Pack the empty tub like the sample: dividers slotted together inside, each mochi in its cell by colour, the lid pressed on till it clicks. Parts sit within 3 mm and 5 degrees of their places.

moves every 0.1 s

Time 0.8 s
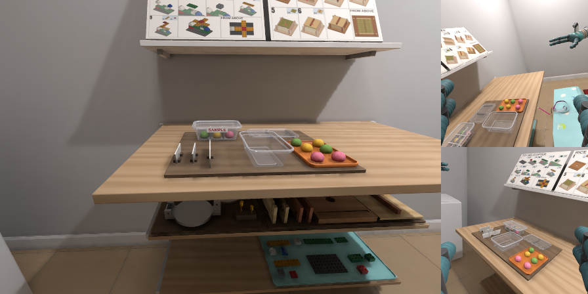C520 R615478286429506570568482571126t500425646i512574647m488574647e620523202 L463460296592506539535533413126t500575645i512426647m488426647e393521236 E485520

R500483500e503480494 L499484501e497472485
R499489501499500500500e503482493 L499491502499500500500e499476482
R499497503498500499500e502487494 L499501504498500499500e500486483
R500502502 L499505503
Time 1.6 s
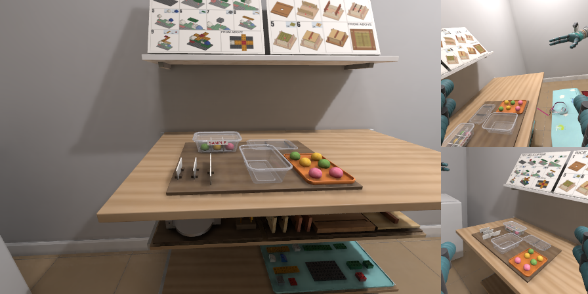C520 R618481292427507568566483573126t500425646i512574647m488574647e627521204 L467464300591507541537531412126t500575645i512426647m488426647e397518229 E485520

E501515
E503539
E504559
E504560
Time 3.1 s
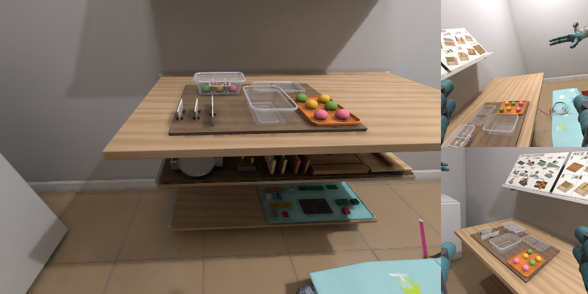C535 R617477289429507570569482571126t500425646i512574647m488574647e623519203 L466461301592506538534532412126t500575645i512426647m488426647e394515235 E486536

B546492476
B554490472
L500500501 B558489470
B559489469
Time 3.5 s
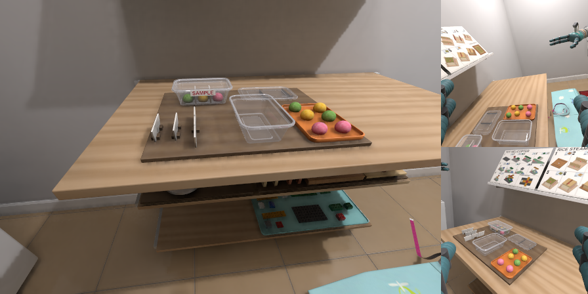C536 R614475288430508571569483570126t500425646i512574647m488574647e620516200 L463459301592507538534531411126t500575645i512426647m488426647e391512233 E486536

B557490470
B551491474
B543492478
B532494483
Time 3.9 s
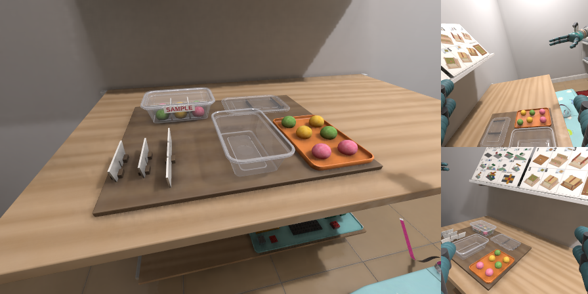C537 R614481287430508571569483570126t500425646i512574647m488574647e620521199 L463464301593507537534531411126t500575645i512426647m488426647e391518232 E486536

B519497490
hold
hold
hold
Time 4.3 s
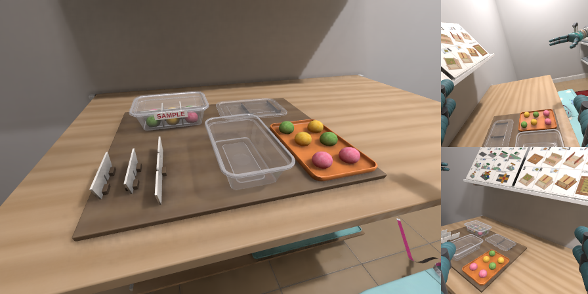C537 R618478289429508570569483571126t500425646i512574647m488574647e624519202 L466462302592507538534531411126t500575645i512426647m488426647e395515234 E486536

hold
hold
hold
hold
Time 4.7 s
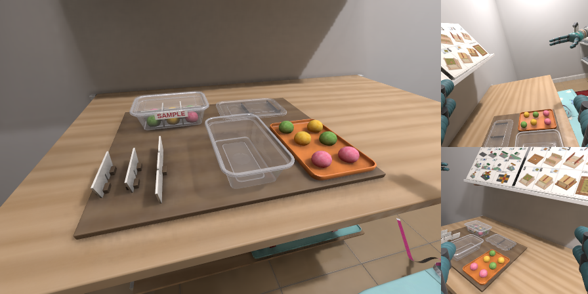C537 R618478290429508570569483571126t500425646i512574647m488574647e624519202 L466462302592507538534531411126t500575645i512426647m488426647e394515234 E486536

R493504503498500499500t500501500i500499500m500499500 L501504500497497501500t500498500i500502500m500502500
R486509509496500497500t500510500i500490500m500490500 L502510501494494501500t500490500i500510500m500510500
R480512512495500496500t500512500i500488500m500488500 L502514501492491502500t500488500i500512500m500512500
R477514514493500495500t500511500i500489500m500489500 L502515501491490503500t500489500i500511500m500511500
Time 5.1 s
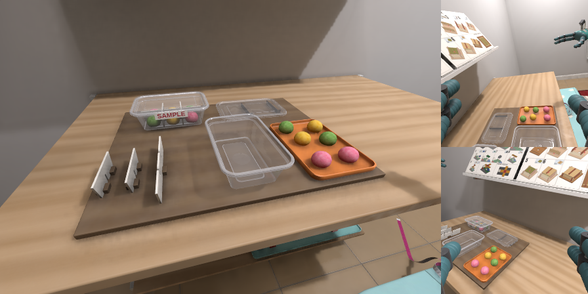C537 R612482293430514570568484572115t500433646i512565647m488565647e624519202 L467465303589511545541525412115t500567646i512435647m488435647e392515231 E486536

R475516515493500494500t500508499i500490499m500490499 L503517501490489503500t500492500i500511500m500511500
R474516516493501494500t500506500i500489500m500489500 L504518501490488503500t500494500i500511500m500511500
R473516516492501495500t500506500i500489500m500489500 L504518501490488503500t500494500i500511500m500511500
R473516515492500495500t500506500i500488500m500488500 L503518501489488503500t500494500i500511500m500511500
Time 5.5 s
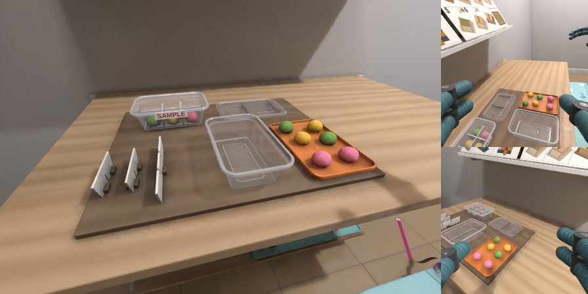C537 R601489300432527568567487573094t500442646i512553647m488553647e626517203 L468473304579523557555515418093t500558646i512447647m488447647e389513228 E486536

R474516515493500494500t500507500i500489500m500489500 L503518501489489502500t500493500i500511500m500511500
R475516515493500494500t500508500i500489500m500489500 L503517502490489502500t500493500i500511500m500511500
R475516516493500495500t500508500i500488500m500488500 L503516502490488503500t500492500i500511500m500511500e504500508
R474516516493501495500t500509500i500488500m500488500 L504517501490488503500t500491500i500512500m500512500
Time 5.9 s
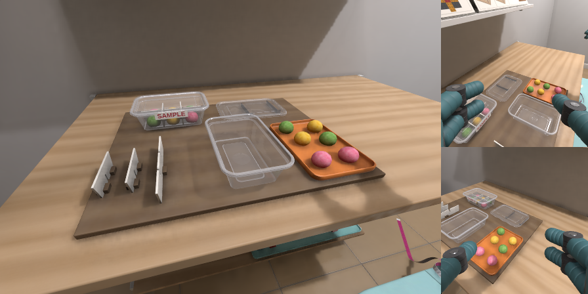C537 R590496307434540564566489574072t500451646i512540647m488540647e630513208 L469481305567535566569504427073t500550646i512460647m488460647e389512229 E486536

R473516516492501494500t500509500i500488500m500488500 L504518502489488503500t500491500i500512500m500512500
R473516516492500494500t500509500i500495500m500495500 L503518502489488503500t500491500i500512500m500512500
R474516516493500494500t500510500i500495500m500495500e509491528 L503516502490489503500t500491500i500513500m500513500
R474516516493501495500t500512500i500496500m500496500e506492531 L503516502490489503500t500489500i500513500m500513500
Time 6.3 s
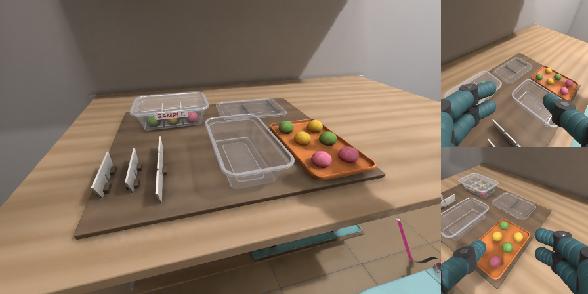C537 R578504314439553559565492575052t500461646i512530647m488530647e634509218 L470489305553548570581497441048t500539646i512474647m488474647e392512235 E486536

R474515516493501495500t500508500i500499500m500499500 L503517502490489503500t500488500i500512500m500512500
R475515515493500495500t500508498i500492498m500492498 L504517502490489503500t500487499i500506499m500506499
R475516515492500494500t500504500i500499500m500499500 L504519502489488503500t500487499i500505499m500505499
R475516516493501494500t500508498i500494499m500494499 L503517502489488503500t500487500
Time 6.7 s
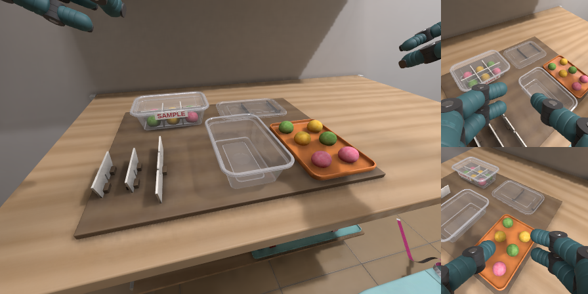C537 R566511321444564552565496576036t500471645i512525646m488525646e637504233 L472497306538561569590492457023t500525646i512484646m488484646e397511242 E486536

R474516517493501494500t500515496i500490497m500490497 L503517503489488503500t500494498i500506498m500506498
R474516516492500495500t500500501i500502500m500502500 L503518503490488502500t500498500i500501500m500501500e512495517
R476514515493500495500t500496502 L503517502490489502500t500495498i500503499m500503499e507489516
R479513513494500496500i500507502m500507502 L503517502490489503500t500486495i500508497m500508497e505484517
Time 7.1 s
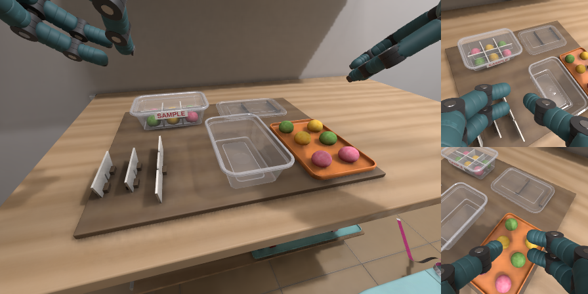C537 R555518328450574545565499576030t500476645i512523646m488523646e634499252 L473505307524573564596490475013t500518645i512487646m488487646e401508250 E486536

R484509510496500497500 L504516502490489503500t500500501i500499500m500499500e506483517
R490507506497500498500 L504518502489489503500t500495498i500504499m500504499e507485517
Rt500499500 L504518503489488503500t500506503i500494502m500494502e508485517
L503518503489488502500t500503502e509486516
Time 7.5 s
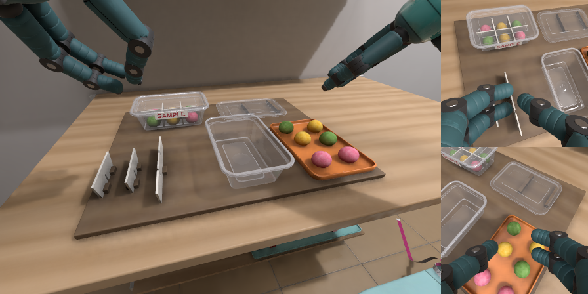C537 R550522331452578541565500576036t500473646i512526647m488526647e631499259 L474513308510583555600492494004t500512643i512490645m488490645e405501257 E486536

L503516503490489502500i500495502m500495502e509487514
L503517502490489502500e510488513
L504516502490489503500e511487513
L503519503490489503500e511488512
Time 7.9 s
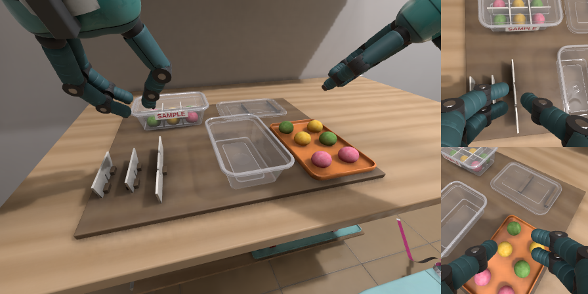C537 R550522330452578541565500576037t500473646i512526647m488526647e631499259 L475521309498590543599497512013t500515646i512486647m488486647e409496263 E486536

L503522503492491502500e507491509
L502525501494494501500e503495505
R499500500 L501527500497497500500e499497501
L500526500499499500500
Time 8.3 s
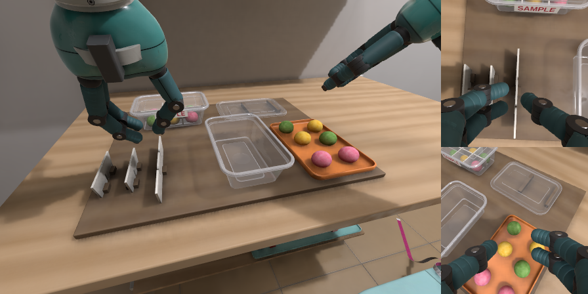C537 R550522331452578541565500576037t500473646i512526647m488526647e631499259 L476532310492594534597500522013t500516646i512486647m488486647e411493266 E486536

L500520500
R500500500 L501513500
L500506500
hold
